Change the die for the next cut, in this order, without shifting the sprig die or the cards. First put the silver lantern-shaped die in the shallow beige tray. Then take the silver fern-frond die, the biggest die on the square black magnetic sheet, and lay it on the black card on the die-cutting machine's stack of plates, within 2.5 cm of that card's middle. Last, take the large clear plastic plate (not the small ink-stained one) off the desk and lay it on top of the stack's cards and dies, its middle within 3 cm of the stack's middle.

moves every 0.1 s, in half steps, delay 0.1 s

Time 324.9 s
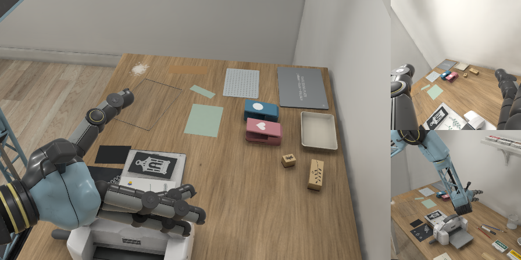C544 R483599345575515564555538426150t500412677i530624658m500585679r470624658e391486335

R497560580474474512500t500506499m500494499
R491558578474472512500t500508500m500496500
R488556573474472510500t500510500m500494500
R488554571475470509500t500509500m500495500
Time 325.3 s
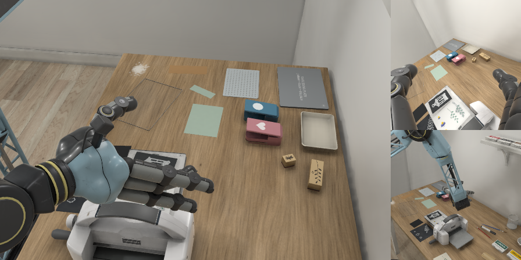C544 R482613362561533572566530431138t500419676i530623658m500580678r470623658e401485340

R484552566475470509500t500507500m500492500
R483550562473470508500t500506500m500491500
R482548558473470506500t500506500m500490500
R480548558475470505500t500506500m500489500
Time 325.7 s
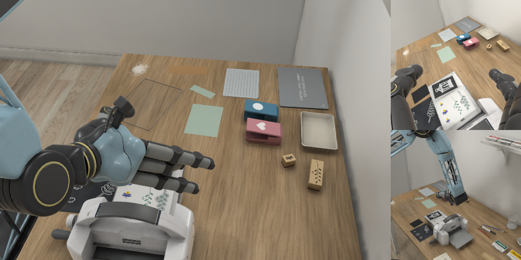C544 R479625376543550575578522441120t500428676i530623658m500571678r470623658e410484346

R481548552475470503500t500506500m500489500
R483544548475468503500t500507500m500495500
R483540546475468503500t500507500m500495500
R484540542478468501500t500508500m500495500
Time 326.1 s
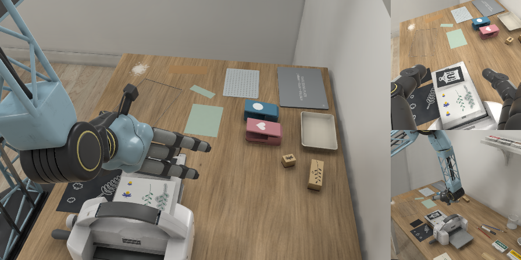C544 R474635387526563573589514456101t500435676i530623658m500559678r470623658e419484352

R483540536478468499500t500508500m500492500e548498543
R485538532478468499500t500508500m500495500
R488536531478468499500t500508500m500494500
R486536528478468497500t500507500m500495500
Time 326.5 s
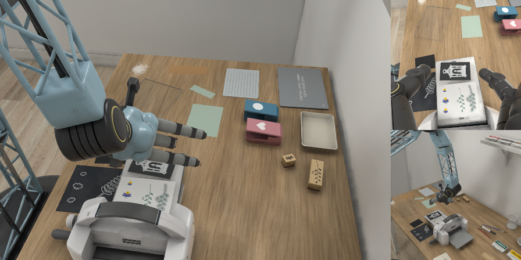C544 R471644395510574566597508476086t500443676i530623658m500553678r470623658e429484361

R486534524478468497500t500507498m500492496
R489532521480468495500t500508493m500491491
R491530519480466495500t500510488m500490486
R490530517480466495500t500511485m500496493
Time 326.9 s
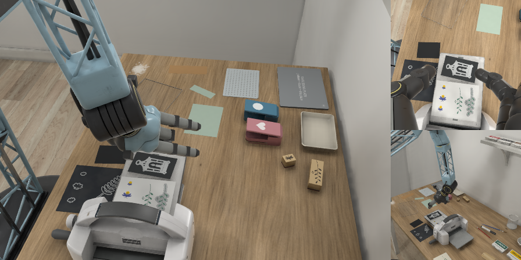C544 R468652400499583556600503498067t500452674i530623658m500543674r470623658e436484368

R492526515483466494500t500505492m500496493
R494524513483466494500m500497494
R495522509483466494500t500499499m500497495
R497520510483466494500t500500499
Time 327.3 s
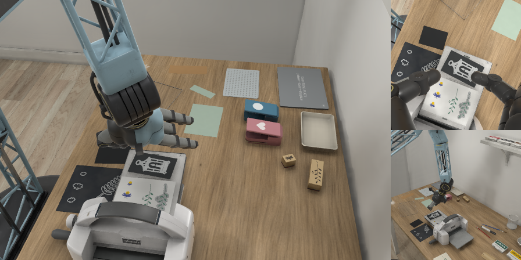C544 R466658403490589544597500523050t500462662i530623658m500535662r470623658e443485377

R497520510485466492500t500501497
R497518508485466492500t500501501i500501499m500497499r500501499
R497518506485466492500t500503502i500498502m500493497r500498502
R499516504487466490500t500501499i500502498m500501500r500502498
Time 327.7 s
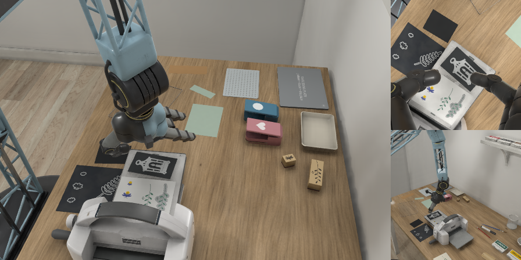C544 R465662404486594531589498546048t500463659i530623659m500534660r470623659e449485386

R497514504487466490500m500503501
R498514502487466490500
R500512502487464490500i500503497r500503497
R500512502489464490500
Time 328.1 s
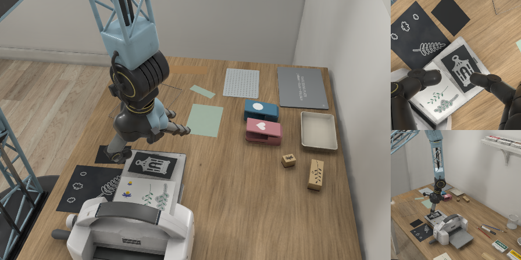C544 R465666405487597519574497567046t500464658i530622659m500534660r470622659e452485393

R500510500489466490500
R500510500490466488500
R502510502492464489500i500504496
R502510502493464489500
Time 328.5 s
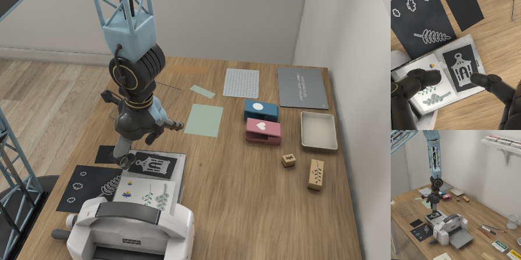C544 R466668405491599509554498584047t500464658i530622659m500534660r470622659e455485400

R500510500493466489500
R498508500493468489500
R500506500493474491500
R502504500495482493500
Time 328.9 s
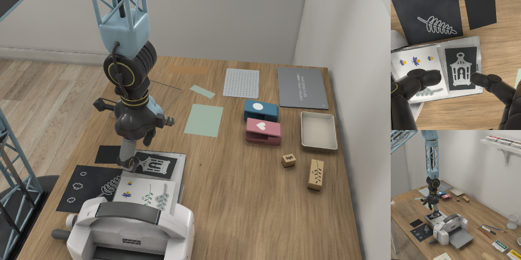C544 R466670405497600502531499595047t500464658i530622659m500534660r470622659e457486404

R500504500497488495500
Rr500504496
R500500500500500500500
hold
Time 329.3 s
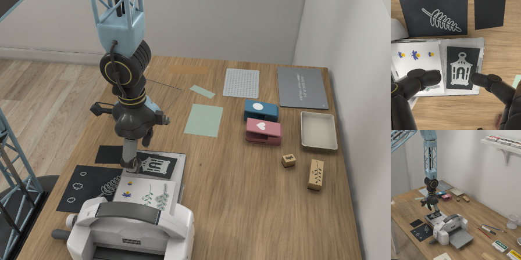C544 R466671405500600500521500598047t500464658i530622659m500534660r470622659e458487407

hold
R504506501
R512518504
R519532507500502500500
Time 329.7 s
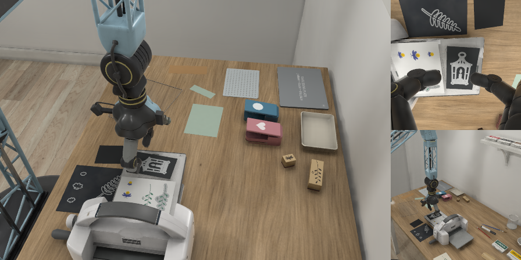C544 R467671405500600500522500598047t500464658i530622659m500534660r470622659e458487407

R527542508
R525542508500502500500
R515536506
R504522503
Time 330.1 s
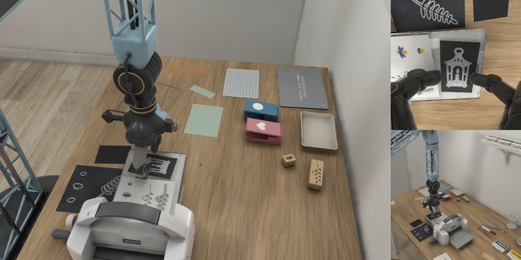C544 R471679406500600500523500597047t500464658i530622659m500534660r470622659e463495408

hold
hold
hold
R500500500
